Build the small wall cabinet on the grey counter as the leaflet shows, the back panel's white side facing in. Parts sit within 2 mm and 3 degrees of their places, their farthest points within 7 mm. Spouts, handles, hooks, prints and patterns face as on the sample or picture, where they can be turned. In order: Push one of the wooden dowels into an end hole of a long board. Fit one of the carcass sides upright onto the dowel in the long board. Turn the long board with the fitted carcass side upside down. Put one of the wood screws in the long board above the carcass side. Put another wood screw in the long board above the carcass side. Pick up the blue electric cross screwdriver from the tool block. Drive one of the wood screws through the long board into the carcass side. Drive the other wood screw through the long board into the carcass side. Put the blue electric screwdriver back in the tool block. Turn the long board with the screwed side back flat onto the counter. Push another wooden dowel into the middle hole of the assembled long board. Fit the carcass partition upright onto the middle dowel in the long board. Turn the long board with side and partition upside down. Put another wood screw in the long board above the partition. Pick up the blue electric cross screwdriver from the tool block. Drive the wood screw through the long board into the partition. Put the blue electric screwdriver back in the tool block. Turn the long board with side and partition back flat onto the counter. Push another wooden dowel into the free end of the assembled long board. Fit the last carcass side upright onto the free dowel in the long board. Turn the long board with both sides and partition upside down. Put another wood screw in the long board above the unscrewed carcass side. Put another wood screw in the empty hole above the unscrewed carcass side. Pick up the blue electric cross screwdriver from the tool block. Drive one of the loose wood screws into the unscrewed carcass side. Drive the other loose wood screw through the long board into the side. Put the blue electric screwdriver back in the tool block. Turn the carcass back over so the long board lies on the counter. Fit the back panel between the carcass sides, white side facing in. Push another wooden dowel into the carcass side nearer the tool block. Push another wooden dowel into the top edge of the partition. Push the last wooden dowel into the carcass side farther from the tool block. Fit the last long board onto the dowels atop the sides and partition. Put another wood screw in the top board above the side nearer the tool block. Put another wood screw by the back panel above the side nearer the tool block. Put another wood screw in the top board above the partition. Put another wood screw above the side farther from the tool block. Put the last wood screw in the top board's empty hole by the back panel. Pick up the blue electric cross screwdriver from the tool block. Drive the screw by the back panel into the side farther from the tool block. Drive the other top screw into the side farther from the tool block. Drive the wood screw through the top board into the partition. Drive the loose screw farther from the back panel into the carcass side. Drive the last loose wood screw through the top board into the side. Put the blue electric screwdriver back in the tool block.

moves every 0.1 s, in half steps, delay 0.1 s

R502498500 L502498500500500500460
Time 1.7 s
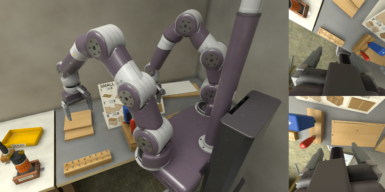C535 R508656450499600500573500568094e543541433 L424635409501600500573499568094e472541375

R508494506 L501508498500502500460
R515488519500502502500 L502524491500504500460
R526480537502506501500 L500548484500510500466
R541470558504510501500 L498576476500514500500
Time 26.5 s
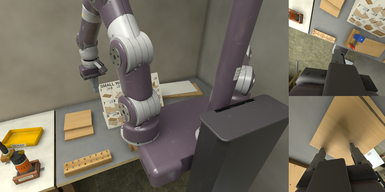C535 R620708494500600500595500467080e609589464 L443612422497600504582500557000e477509378

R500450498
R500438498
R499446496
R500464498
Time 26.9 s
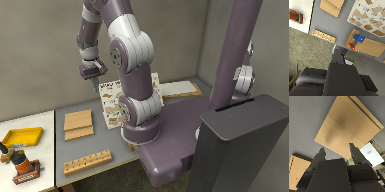C535 R620698494500600501594500466080e609580464 L443612422497600504582500557000e477508378

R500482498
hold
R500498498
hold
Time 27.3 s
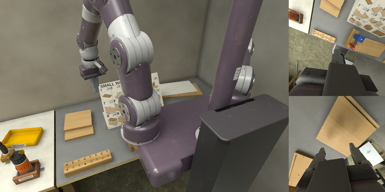C535 R620694494500600500594500466080e609576464 L443612422497600504582500557000e477508378

hold
R488496501500492502510 L511508503
R471494507501484504500 L526520514501500498500
R450490515501472506500 L546536528503502495500
R431486520502460508500 L564550540503502495500
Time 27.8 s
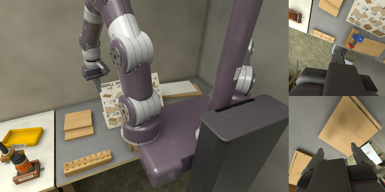C535 R617694495499600501596501472090e607575465 L446614424498600504582499557000e477509380

R412482526505450511500 L578560548505502495500
R400482529505444513500 L587566552507502494500
R405482526505446513500 L592570553506502492500
R419484522505454513500 L594570555506502492500
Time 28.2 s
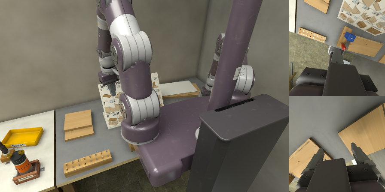C535 R599691501491600501599508507090e598573467 L462626434501600506583496556000e479514391

R442488517504466509500 L593568557506502492500
R464492511504480507500 L592568555506502492500
R481494505503490503500 L595568557506502492500
L595570557506502492500
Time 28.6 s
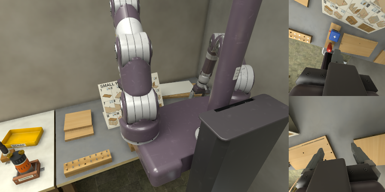C535 R586688505485599501593514533090e591573468 L482642446506599509583490555000e485524406

L593568557508502492500
L592566555506502492500
L591566558506502492500
L591568559508502492500
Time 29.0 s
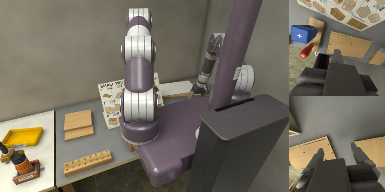C535 R585688505484599502593514535090e590573468 L503658458510599512583485553000e496539419

L593568557508502492500
L593568559506502492500
L591566559506502492500
L591564558506502492500
